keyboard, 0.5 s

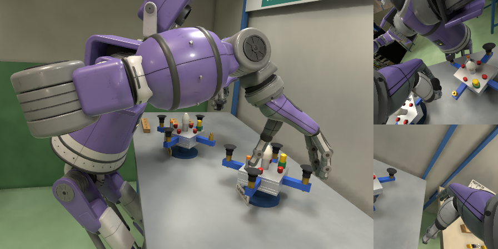R 199 218 468, 0 100 0, 99 0 -12, 96, tips 15 -12 123, 21 106 124, 4 106 125, -13 107 122. L 133 241 990, 1 100 -1, 77 0 64, 8, tips 15 -31 123, 15 -63 124, 6 -45 63, -10 -43 56. Base. Camera 468, 2 31 95, 100 -6 0

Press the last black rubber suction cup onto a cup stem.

L> a12 f74 w6 e3 x8
